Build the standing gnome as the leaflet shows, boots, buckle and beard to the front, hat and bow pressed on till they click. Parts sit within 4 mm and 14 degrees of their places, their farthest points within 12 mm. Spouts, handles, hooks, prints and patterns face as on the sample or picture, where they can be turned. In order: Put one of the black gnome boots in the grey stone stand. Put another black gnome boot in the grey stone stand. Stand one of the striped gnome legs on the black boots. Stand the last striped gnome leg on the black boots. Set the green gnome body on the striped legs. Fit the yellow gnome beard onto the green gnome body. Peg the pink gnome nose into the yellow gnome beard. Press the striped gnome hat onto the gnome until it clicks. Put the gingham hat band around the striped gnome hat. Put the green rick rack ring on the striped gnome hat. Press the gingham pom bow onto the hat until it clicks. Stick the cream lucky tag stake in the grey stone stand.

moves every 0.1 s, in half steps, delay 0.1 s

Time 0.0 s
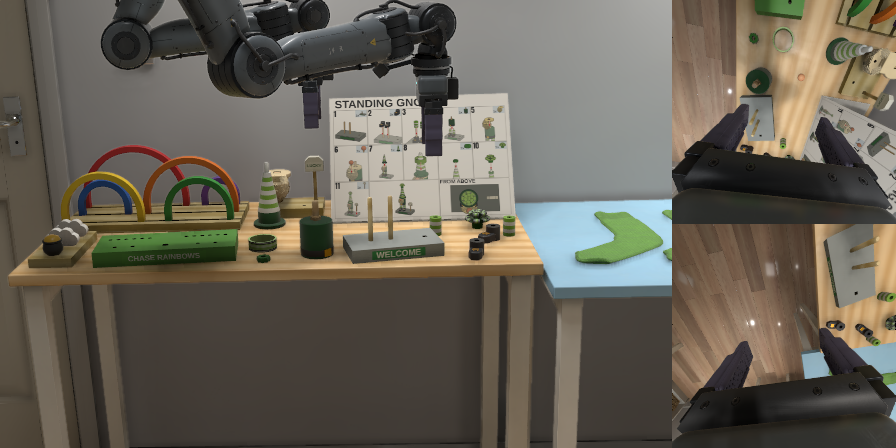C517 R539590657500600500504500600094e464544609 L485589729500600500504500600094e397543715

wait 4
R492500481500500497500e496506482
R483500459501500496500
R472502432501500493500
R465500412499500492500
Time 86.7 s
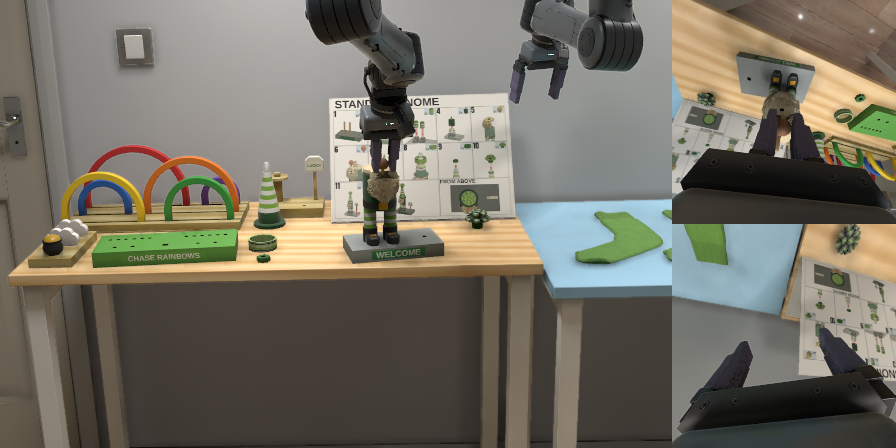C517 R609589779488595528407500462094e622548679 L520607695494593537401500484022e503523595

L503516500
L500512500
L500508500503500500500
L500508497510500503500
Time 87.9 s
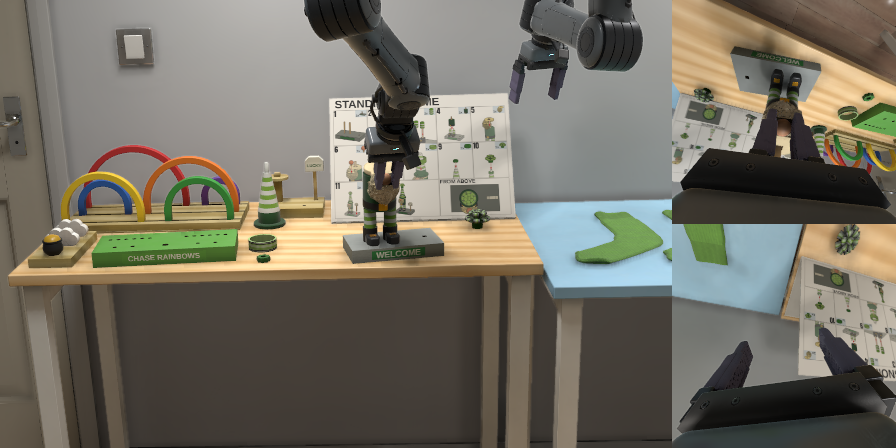C517 R609589779488595528407500462094e622548679 L521614694491585552401500484022e501521594

L499528504
L499528504
L499526504
L499512504491500498500
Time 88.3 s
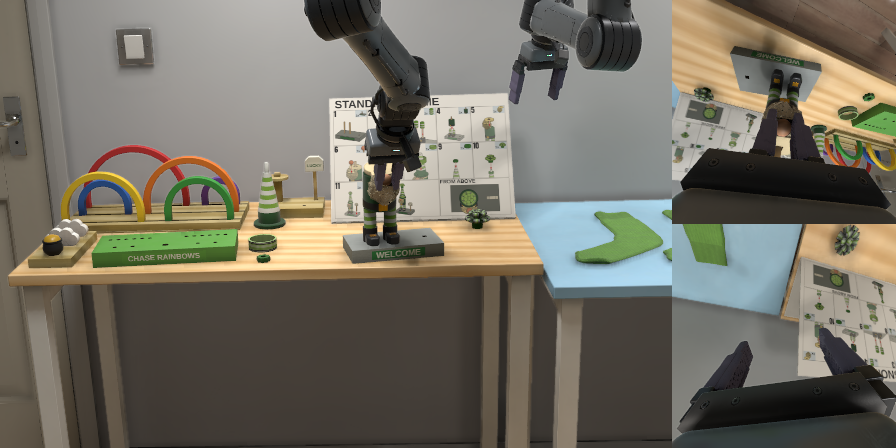C517 R609589779488595528407500462094e622548679 L521615694491585553401500484022e501521594

L499498504486500499500
L499494507477500497500
L498490509474500495500
L499492507481500495500
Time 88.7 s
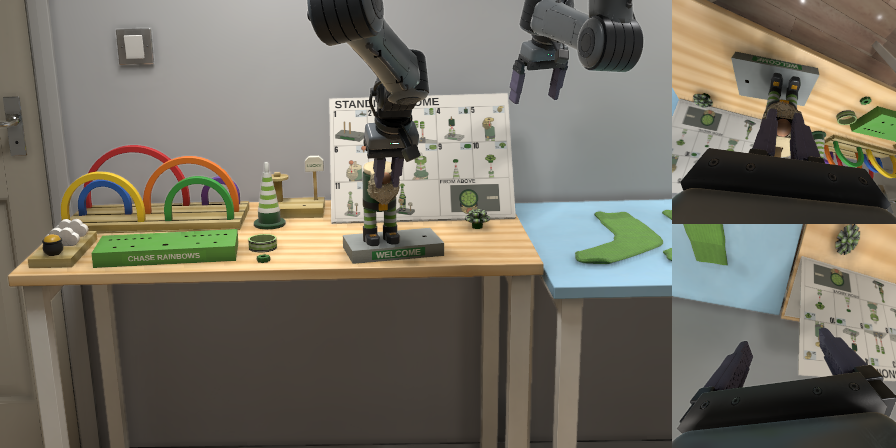C517 R610589779488595528407500462094e622548679 L520613695494592539401500484022e503524596

hold
L500500500
hold
L500500500500500500510
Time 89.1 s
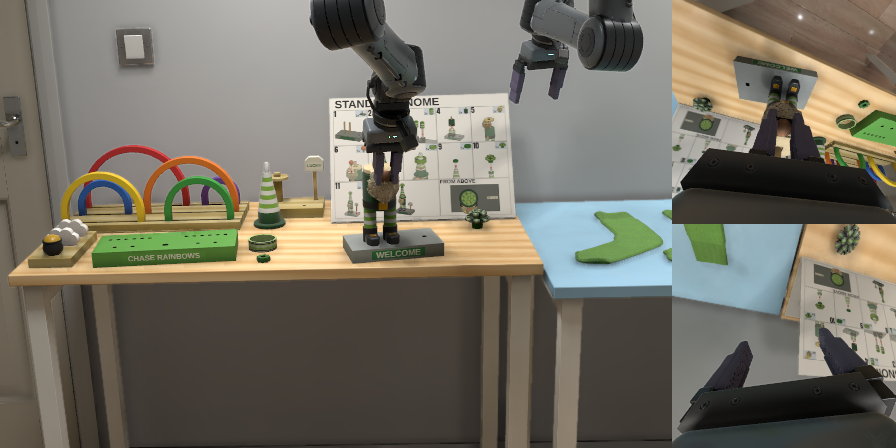C517 R610589779488595528407500462094e622548679 L520613695494593537401500484022e503525597

hold
L500500500
hold
hold
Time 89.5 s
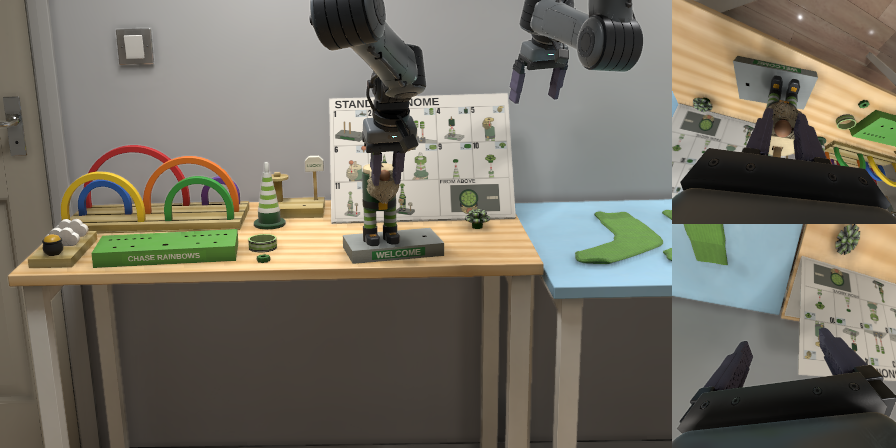C517 R610589779488595528407500462094e622548679 L520613695494593537401500484032e503525597

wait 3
L501480496
L496458492502500501540
L472446491503500502540
L444442497508498503540
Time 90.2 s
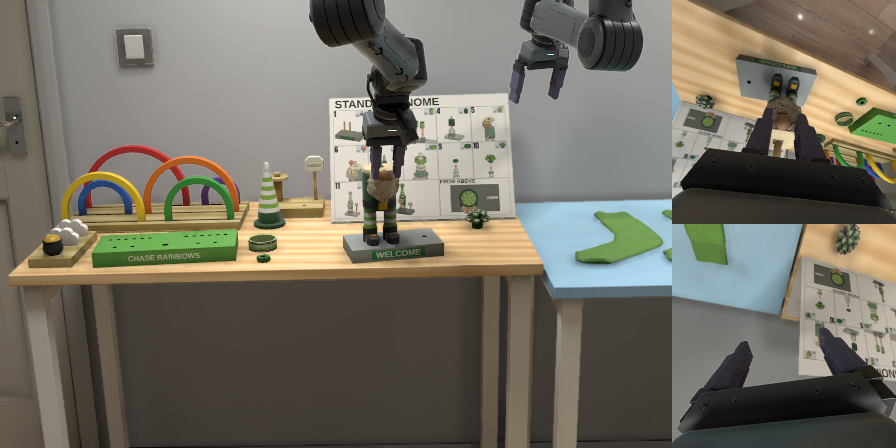C517 R610589779488595528407500462094e622548679 L518605694493592538401499484037e501521594

L419450510513498503540
L404466522516498502528
L401488542518496503500
L409508558519496505500e434504530
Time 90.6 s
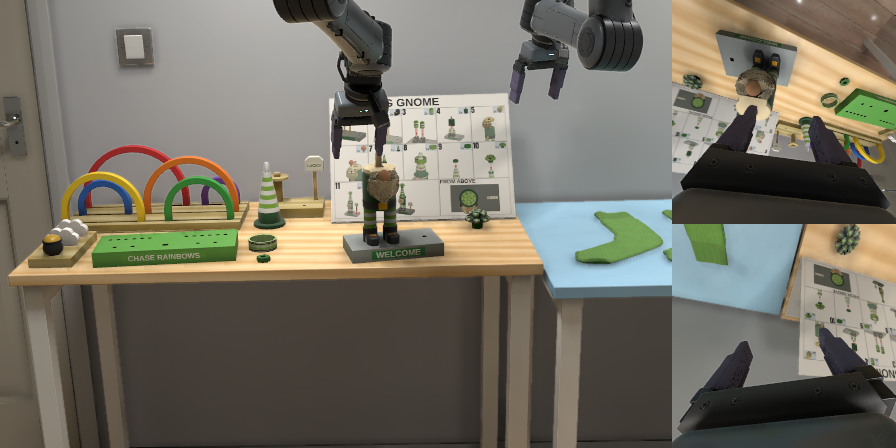C517 R609589779488595528407500462094e622548679 L501597697491588546402499482080e483513593

L422530571519496505500
L431544576518496503500
L443552577516496502500
L449558579513496503500
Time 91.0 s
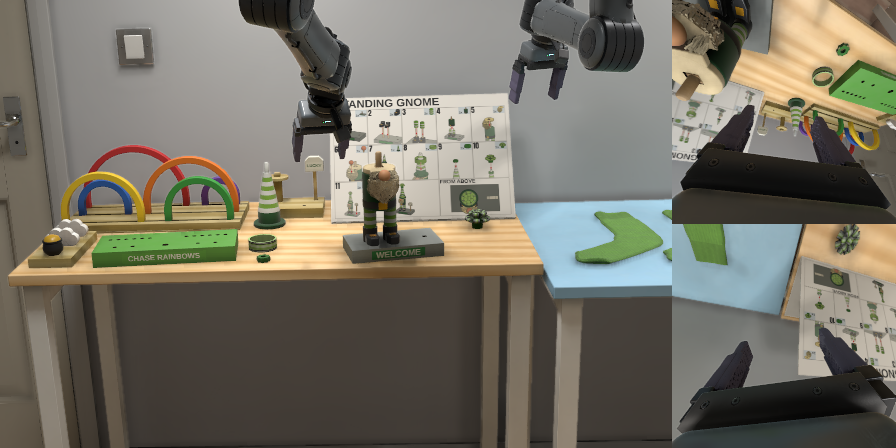C517 R610589779488595528407500462094e623549679 L485605713487581558402499479080e478522603

L451560579513498503500
L453558580513498503500
L451560579513496503500
L451560579513496503500
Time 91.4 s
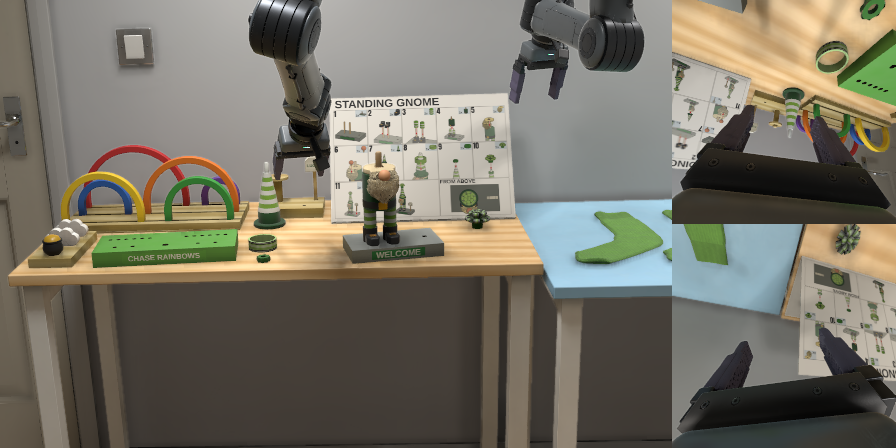C517 R609589779488595528407500462094e623549679 L474618731484574565403499476080e480535618

L453558577513498503500
L454556576513498503500
L461550566512496504500
L470542552509498502500
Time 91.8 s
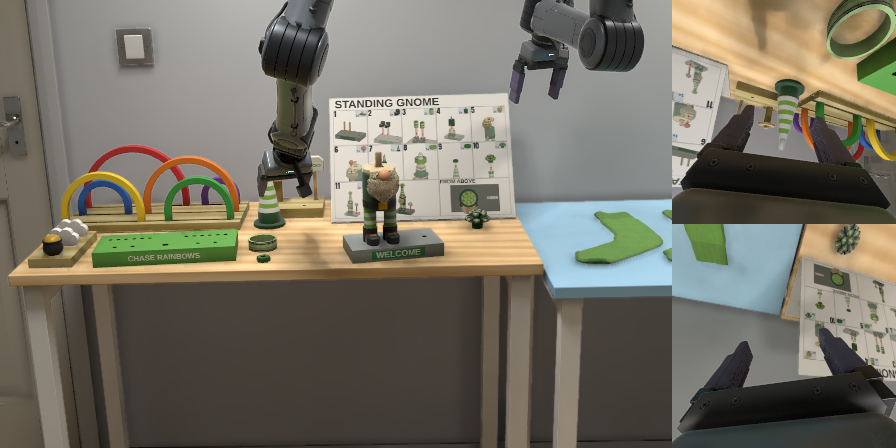C517 R610589779488595528407500462094e623549679 L464631748481566572403500474080e483544635

L481530534
L487518520
L495510509
L499504504
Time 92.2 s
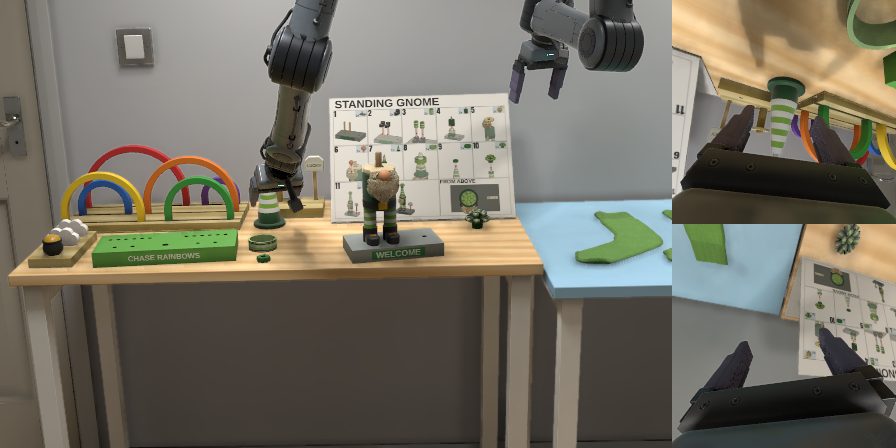C517 R610589779488595528407500462094e623549679 L460637755480564574403500474080e483547643

hold
hold
hold
Le488494503
L500500500e467488507
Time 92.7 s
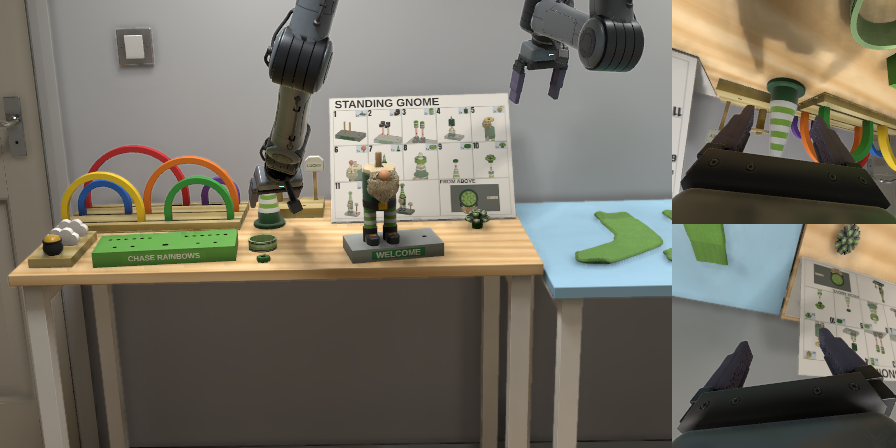C517 R610589779488595528407500462094e622548679 L460637755480565574403501474080e482546644

Le454484510
Le452482513
Le455482516
Le457482517
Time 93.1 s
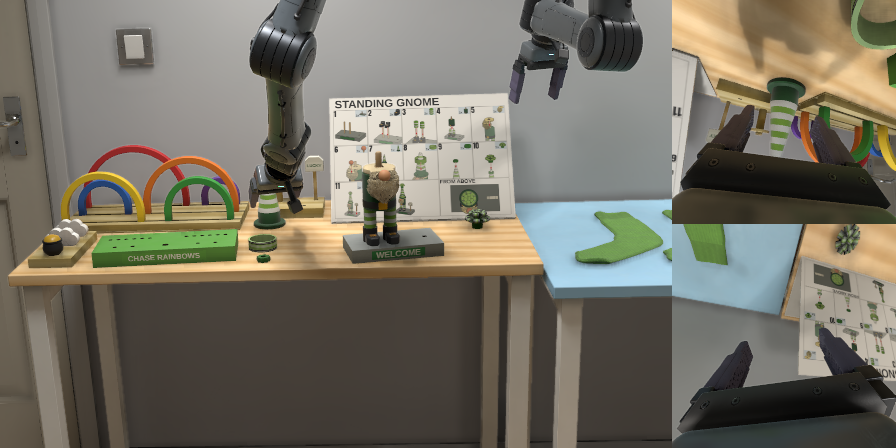C517 R610589779488595528407500462094e622548679 L460637755480564574403500474080e473542646

Le458482521
Le462480523
L500500500e464480527
Le466482527
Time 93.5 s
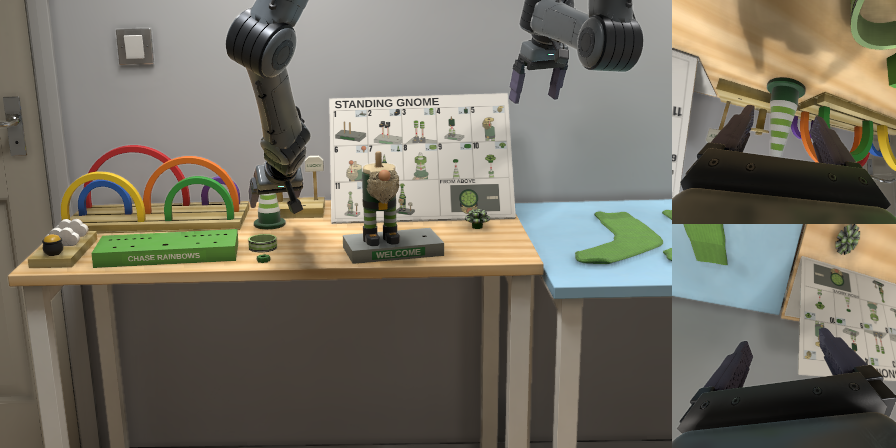C517 R610589779488595528407500462094e622548679 L460637755480564574404500474080e464538651

Le468482528
Le471482531
Le474482533
Le477482533
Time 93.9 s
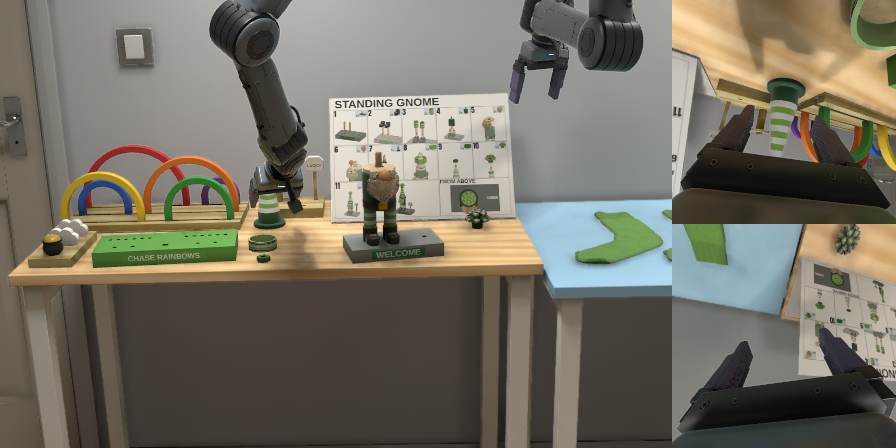C517 R610589779488595528407500462094e622548679 L460637755480564574404500474080e458534658

Le480484532
hold
L500500500500500500500e495498509
Le498500506
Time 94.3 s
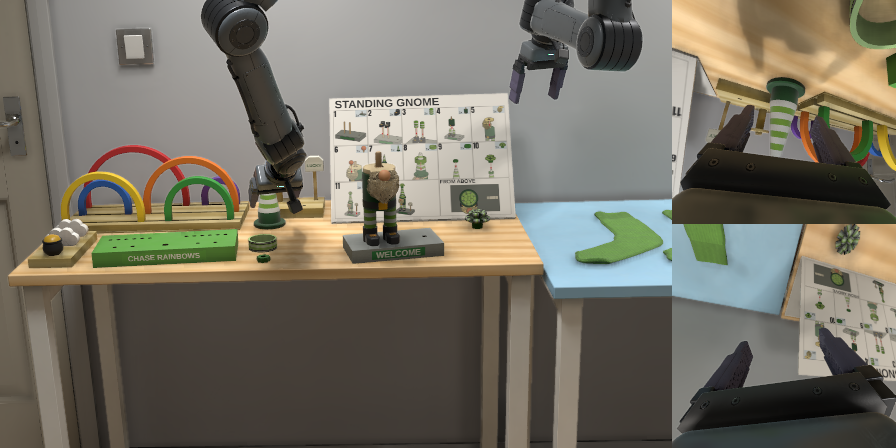C517 R610589779488595528407500462094e622548679 L460637755480564574404500474080e455531662

hold
hold
L499512512
L496526525
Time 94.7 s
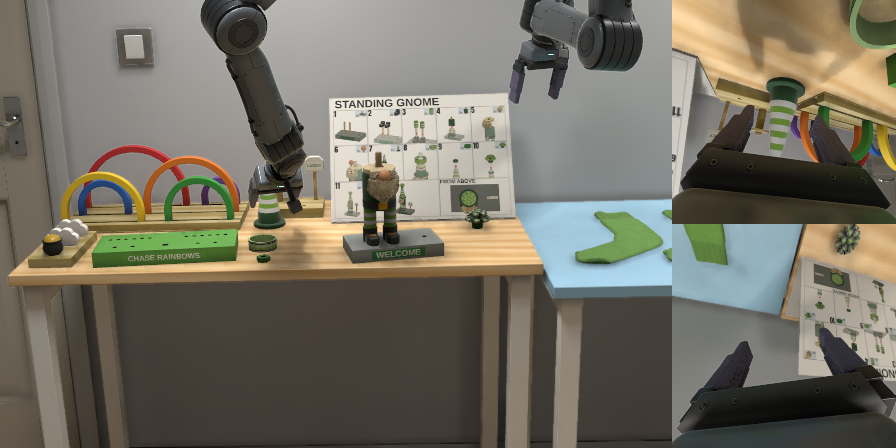C517 R609589779488595528407500462094e622548679 L459638756480564574404500474080e455532663

L493534538
L490538543
L488534541
L490528535
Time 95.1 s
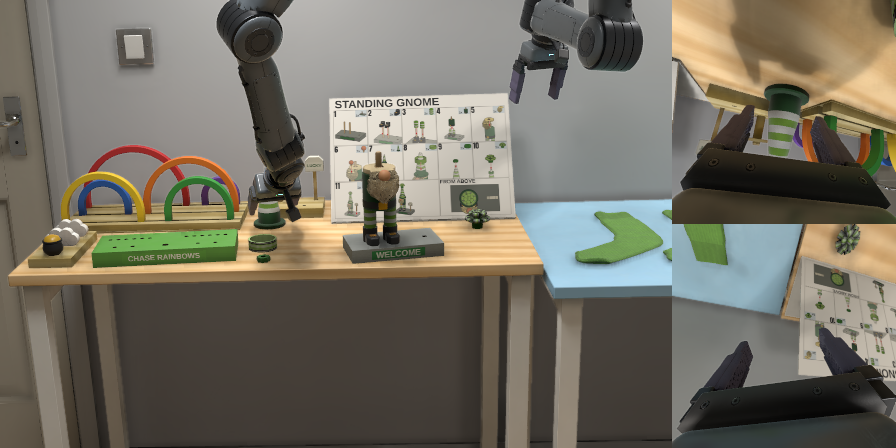C517 R610589779488595528407500462094e622548679 L458645765480564574403500474080e464537672

L492522524499498502500
L495514516
L498506506500500500500
L499502502
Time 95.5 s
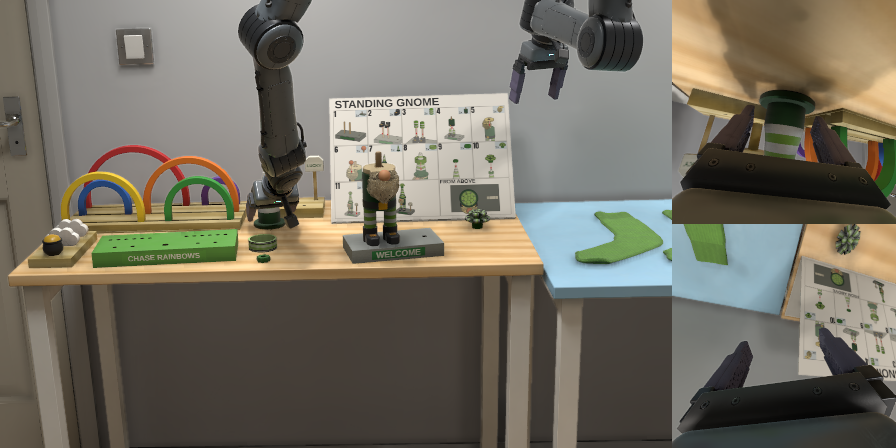C517 R610589779488595528407500462094e622548679 L457649769479564574404500473080e470540678

hold
L500500500500500500460
L500500500500500500460
L498500499500500500460
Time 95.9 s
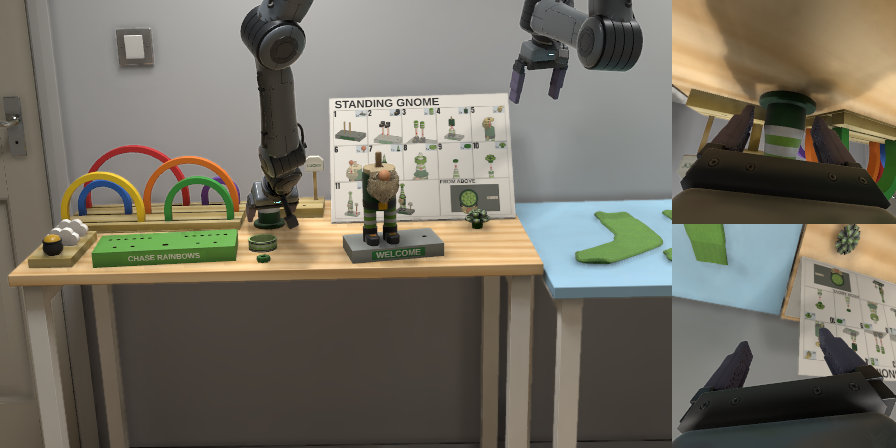C517 R610589779488595528407500462094e622548679 L456649769480564574404500473075e470540678

hold
L500500500500500500460
L500500500500500500460
L500500500500500500490
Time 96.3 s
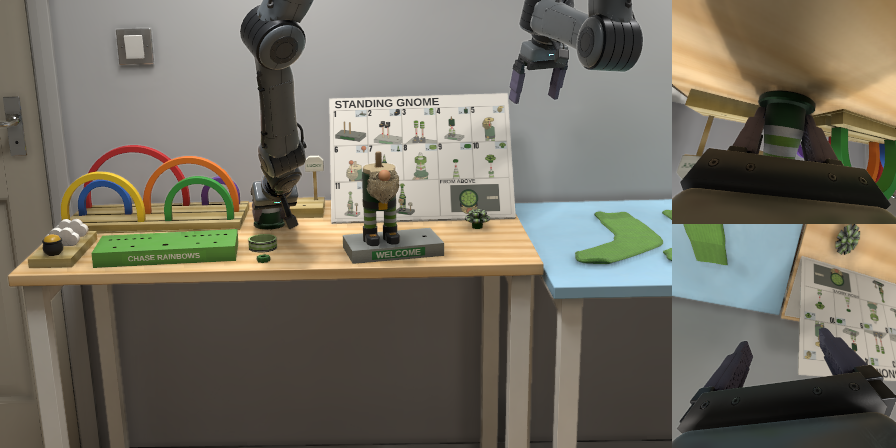C517 R610589779488595528407500462094e622548679 L456649769480564574404500473050e470540678

L500500500500500500490
L500500500500500500490
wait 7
L500502500
hold
hold
L502486501
L503468500
L505454494500504500500e444470471
L517448485500512500500e437464467
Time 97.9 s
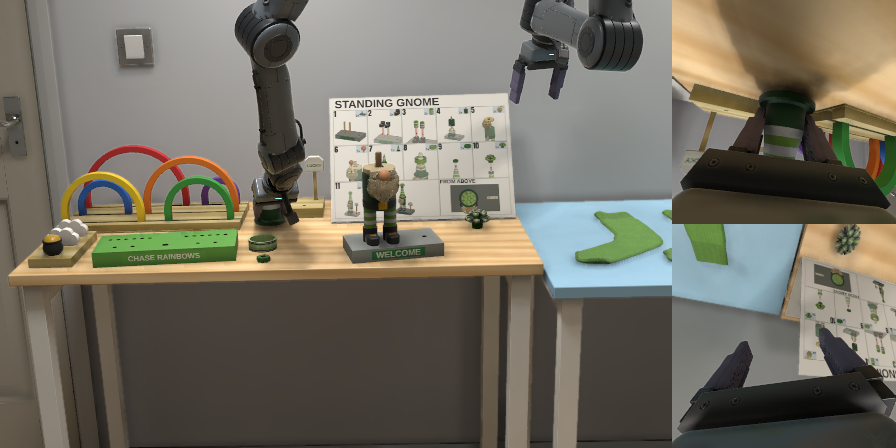C517 R610589779488595528407500462094e622548679 L457644769480564574404500474050e463536674

L536438470500522500500e433456456
L554428456500528500500e430446446
L559422450500532500500e434442448
L562422449501534498500e443440453
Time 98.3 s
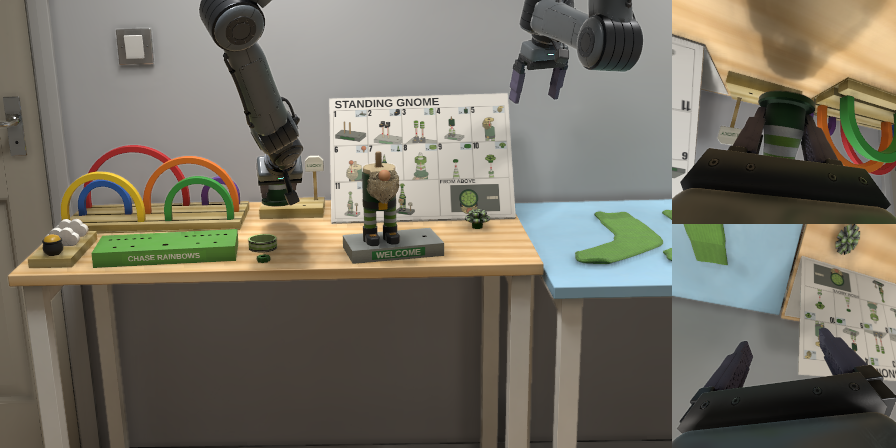C517 R610589779488595528407500462094e622548679 L467628759494565576400499493050e448525663

L562422449501536498500e450440456
L565424446501536498500e458442460
L569430444500536500500e464444462
L571432441502536501500e470446467
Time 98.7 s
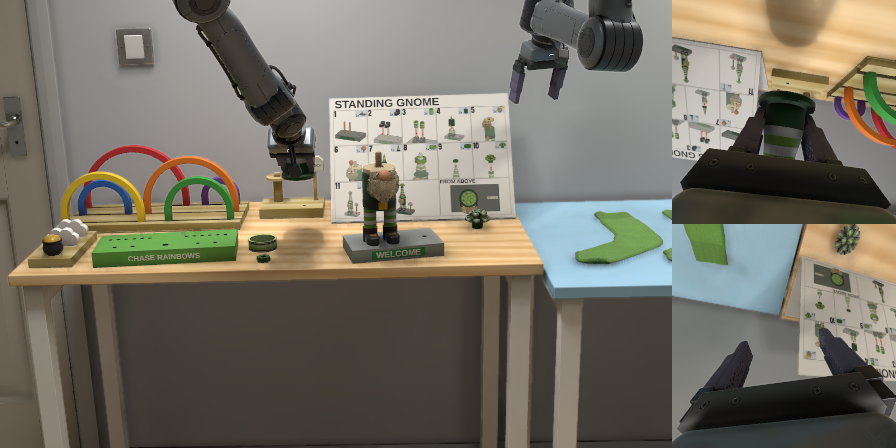C517 R609589779488595528407500462094e622548679 L479613749512565575401500516050e438512654

L573438438501536498500
L574444434501536498500
L577452433500536500500
L581458429500534500500
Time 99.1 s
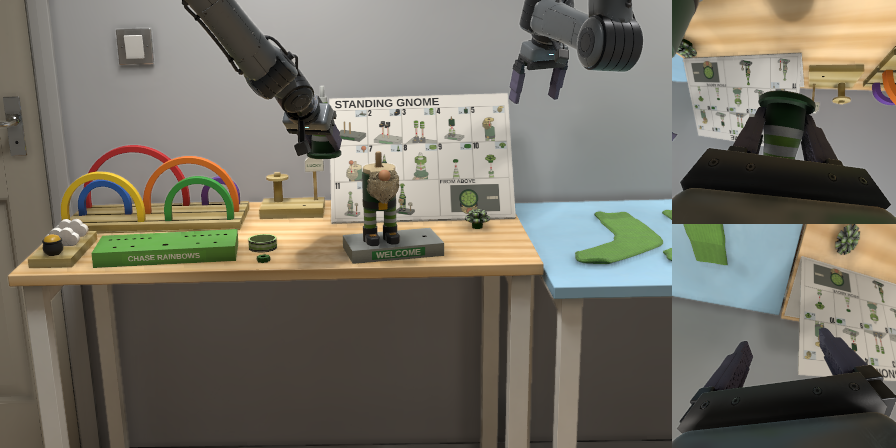C517 R610589779488595528407500462094e622548679 L497599733534565569411499545050e434502647

L580462426500534500500
L578468426498534499500
L572476434498530499500
L560482445501526498500
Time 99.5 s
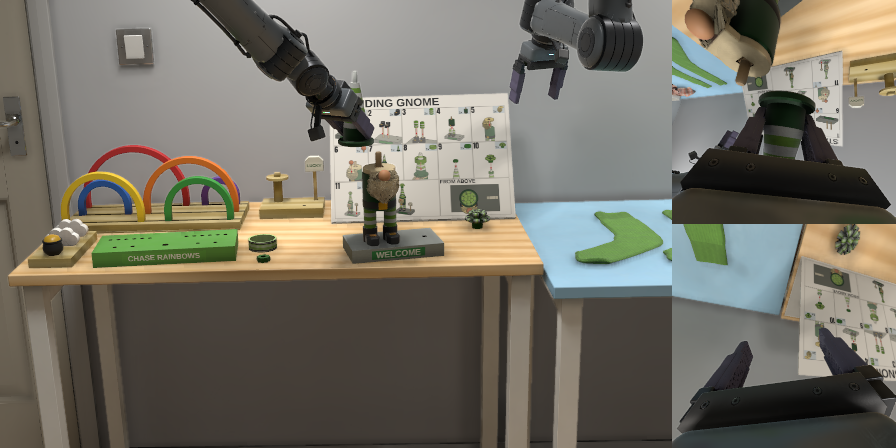C517 R610589779488595528407500462094e622548679 L512592719548565559422500563050e433497642

L541494463501518498500
L520504480500508500500
L509506492
L502504497
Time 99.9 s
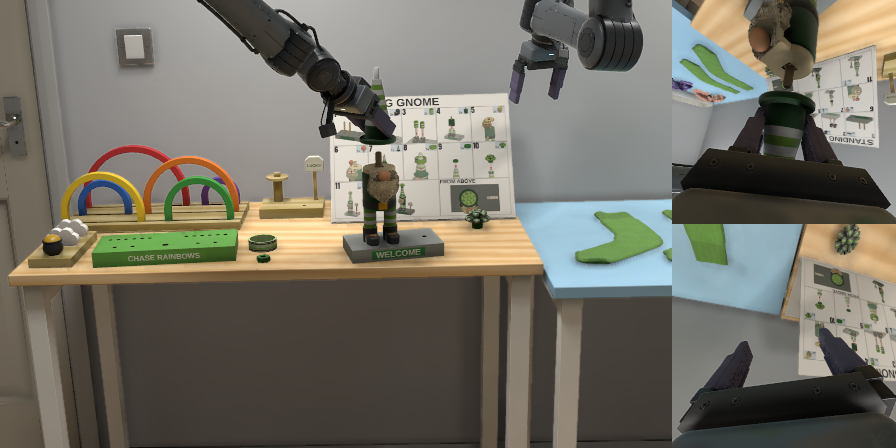C517 R610589779488595528407500462094e622548679 L520591712554564554430499571050e433498642

hold
L500500500
hold
L500500500500502500500
hold
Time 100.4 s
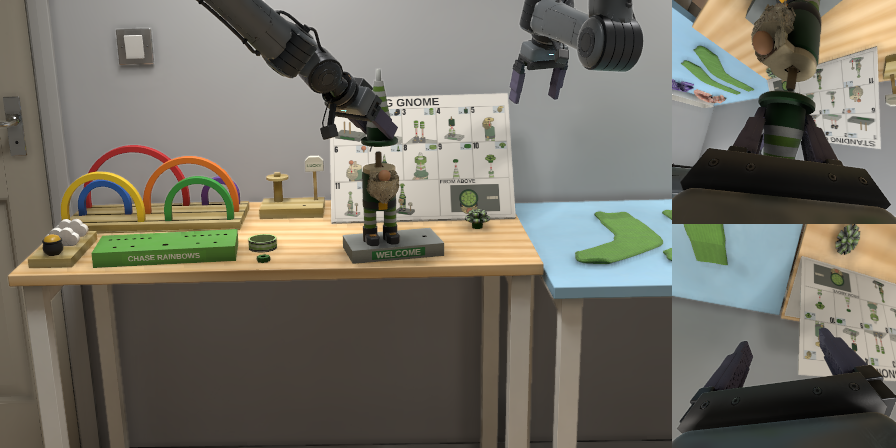C517 R610589779488595528407500462094e622548679 L520591711555564554430499572050e433498642

L499500502500500500500
hold
hold
L498510499
L497522500
